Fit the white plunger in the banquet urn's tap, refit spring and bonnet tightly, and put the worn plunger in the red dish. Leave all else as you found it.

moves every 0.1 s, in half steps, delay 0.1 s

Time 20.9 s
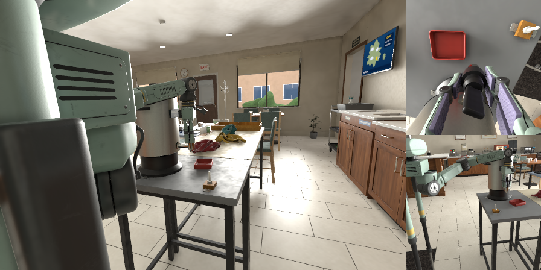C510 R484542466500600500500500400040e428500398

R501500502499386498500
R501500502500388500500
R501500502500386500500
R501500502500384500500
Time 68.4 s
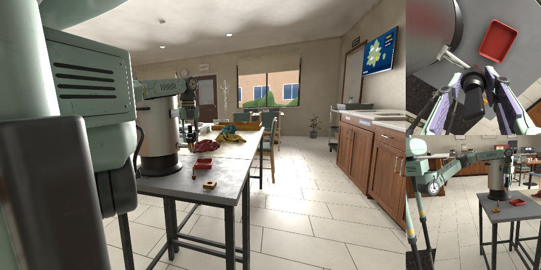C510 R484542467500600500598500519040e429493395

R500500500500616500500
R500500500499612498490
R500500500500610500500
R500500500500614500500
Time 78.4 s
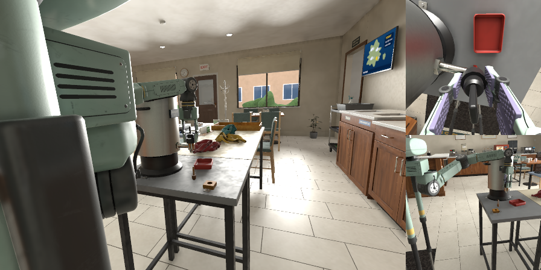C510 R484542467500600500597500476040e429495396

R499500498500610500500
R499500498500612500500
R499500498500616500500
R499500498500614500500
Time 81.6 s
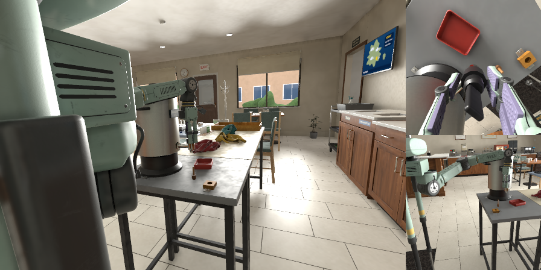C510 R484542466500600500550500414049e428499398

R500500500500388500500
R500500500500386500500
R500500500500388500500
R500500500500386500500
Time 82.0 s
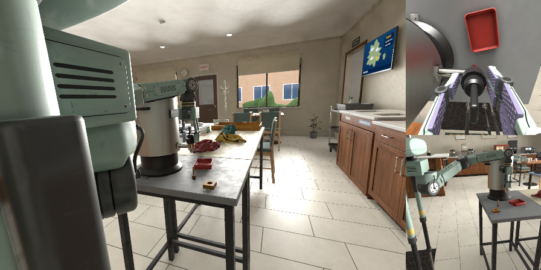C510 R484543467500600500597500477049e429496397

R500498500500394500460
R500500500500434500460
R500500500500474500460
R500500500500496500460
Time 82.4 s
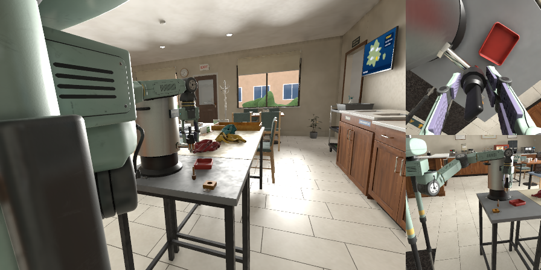C510 R484542467500600500593500538042e429494396

R500500500500500500490
R500500500500500500490
R500500500500500500490
hold
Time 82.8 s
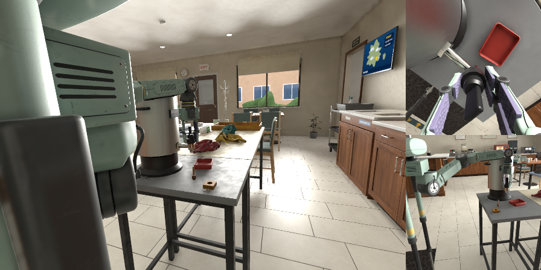C510 R484542467500600500592500538040e429494395

hold
R500500500500536500500
R500500500500572500500
R500500500500588500500
R500500500500590500500
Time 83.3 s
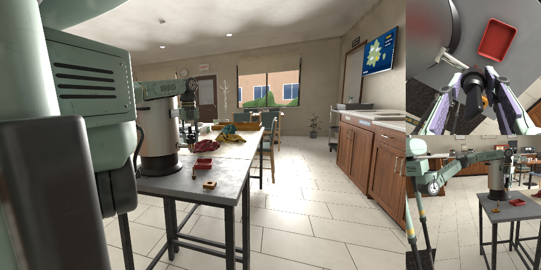C510 R484542467500600500599500514040e429495396

R499500498500590500500
R499500498500586500500
R499500498500586500500
R499500498500586500500
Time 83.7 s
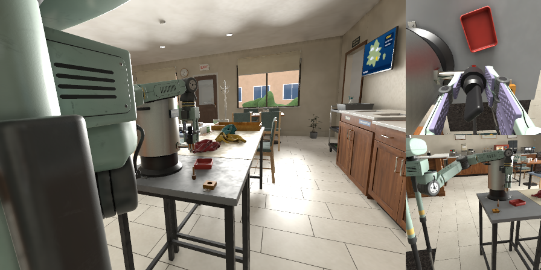C510 R484542467500600500587500451040e428497397

R499500498500588500500
R497500499500588500500
R497500499500586500500
R497500499500586500500
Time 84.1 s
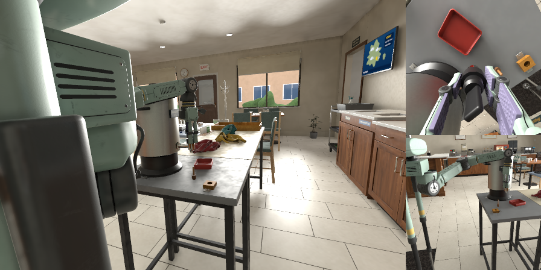C510 R484543466500600500540500408040e428500398

R498500501500588500500
R498500501500588500500
R498500501500588500500
R498500501500588500500
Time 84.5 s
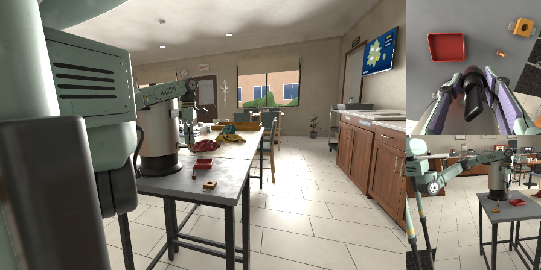C510 R484543466500600500477500403040e428502398

R498500501500588500500
R498500501500586500500
R498500501500570500500
R498500501500556500500
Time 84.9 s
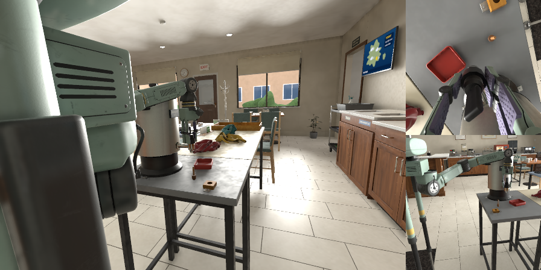C510 R484543466500600500424500435040e428503399

R499500503500548500500
R499500503500548500500
R499500503502548499500
R498500501502544499500
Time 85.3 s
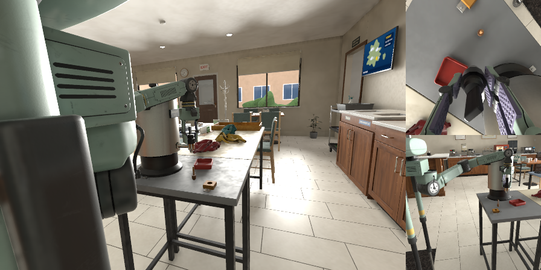C510 R484543466500600499405500468040e428504399

R498500501500530500500
hold
hold
R499500503
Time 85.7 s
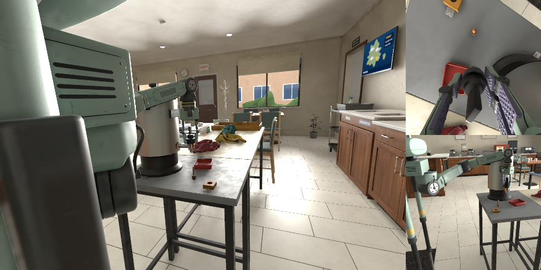C510 R484543466500600499401500487040e428505399

R500500500500500500500
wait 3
R498500501500500500514
hold
hold
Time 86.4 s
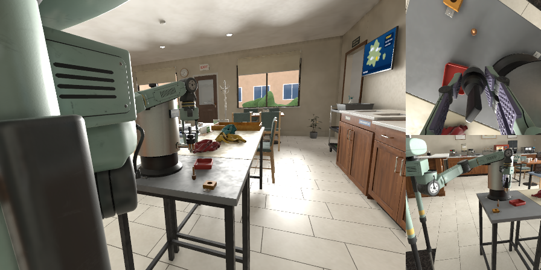C510 R484543466501600499401500487041e428505399

hold
hold
hold
R501478502501502502500
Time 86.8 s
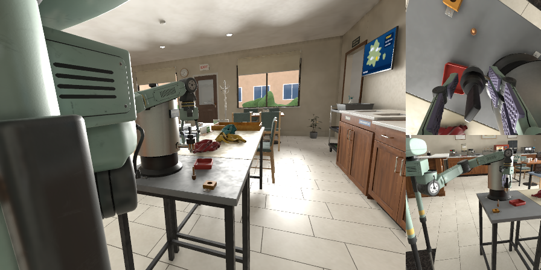C510 R484543466500600499401500487054e428505399

R501454502
R500436500502502499500
R499432498
R502430499500496500500
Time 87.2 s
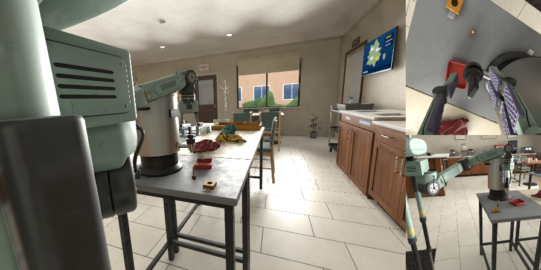C510 R484533466500600500401500488054e430501399

R504428495497490499472
R509430488493474499500
R515430481487458498500
R520436473484444495500e542454489
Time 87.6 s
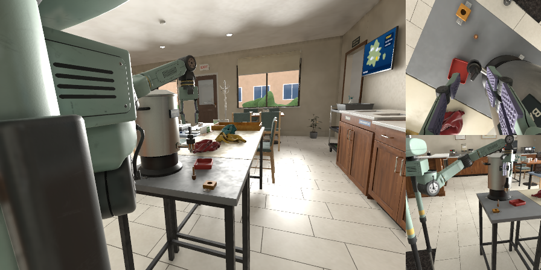C510 R485518465501600497403501475043e437493398

R519446472485438492500e524452482
R516460471485436490500e500468484
R514480475484436488500e478490489
R510504476485436485500e449504489
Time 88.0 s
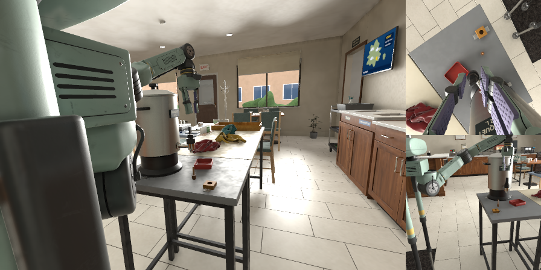C510 R489507459511599488424501436026e442485395

R506524477487436484500e425512484
R500544479490436482500
R497558481492436481500
R497568481494436481500e394544468
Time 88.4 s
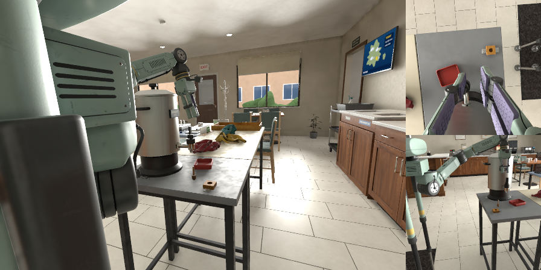C510 R490514454528595490462501408026e428486392

R495568482496436480500e397554465
R495566482499436478500e401548456
R495566482502436478500
R495566482503436480500
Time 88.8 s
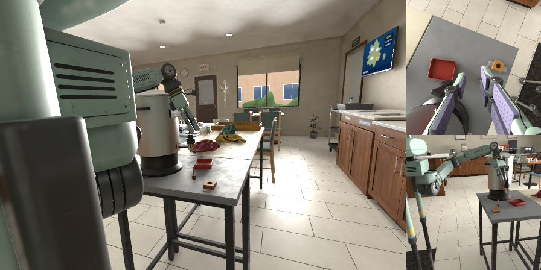C510 R489528450543590505508501400026e407495384

R493568483506436481500
R493568483508436482500
R493566483511436483500e453504443
R492568481512436484500e460514456
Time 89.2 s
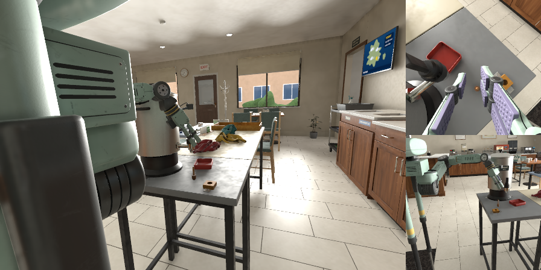C510 R488542447546583530553501415026e393497371

R492566481514438483500e473518471
R494562485514442488500e484532495
R495556487515444490500e493540513
R499540494511458492500e504528520
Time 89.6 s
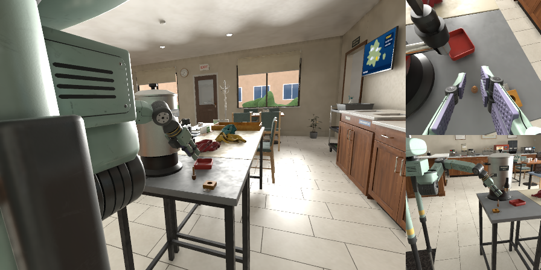C510 R486556443535575556585501447026e386501365

R499526498509470495500
R498514501504484498500
R500506500
hold
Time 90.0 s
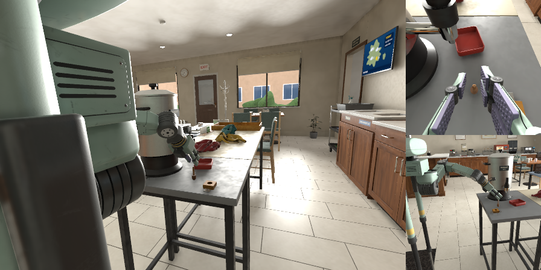C510 R486561443526571566593500463026e387505369

hold
R502520499500498500500
R504538498
R504544498
R500534500
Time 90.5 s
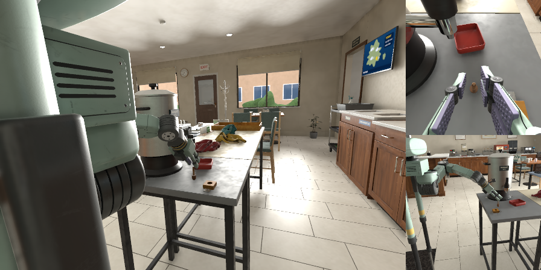C510 R486565443525571566593500464026e388508370

R500518500
R500506500
hold
R500500500500498500474
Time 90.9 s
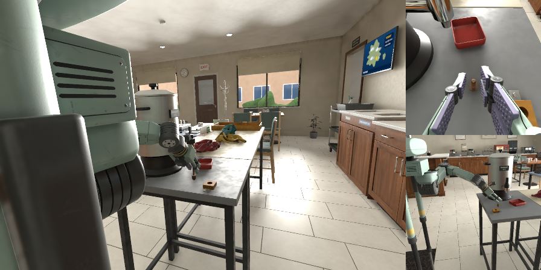C510 R487569443525571566593500464026e387511371

hold
hold
hold
hold
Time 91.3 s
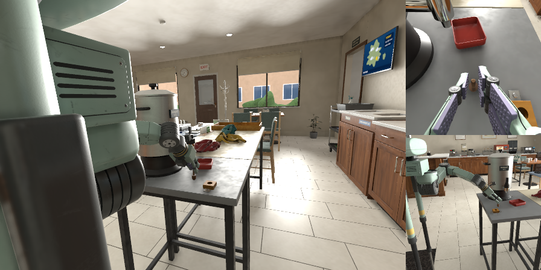C510 R487569443525571566594500465013e388512371

hold
hold
hold
hold
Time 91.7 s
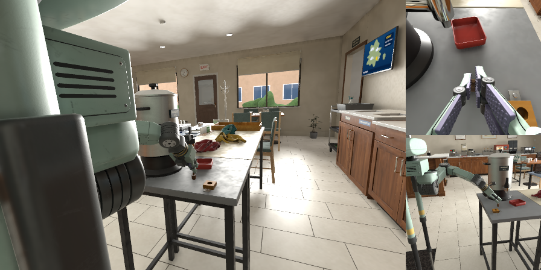C510 R487569443525571566594500465006e388512371

hold
R504478500498504501500
R512458501496510502500e508458493
R534456504489528506500e517448502
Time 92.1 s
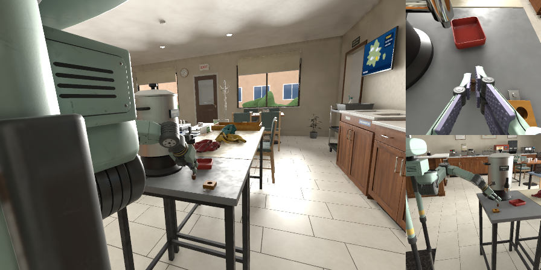C510 R487568443525571566593500464006e388510371

R559468509482546510500e530460522
R576480514480558513500
R580488514481564515500
R577490513482564517500
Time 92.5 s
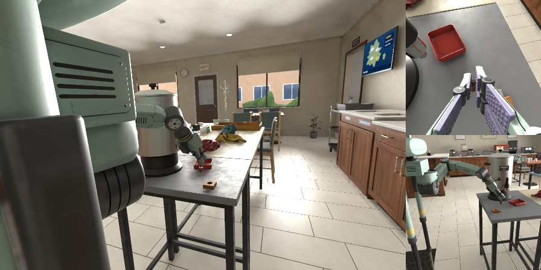C510 R498560445537580548579501438006e394502376

R575492512484564517500
R565494515488564520500
R554496521490566524500
R538498527494566526500
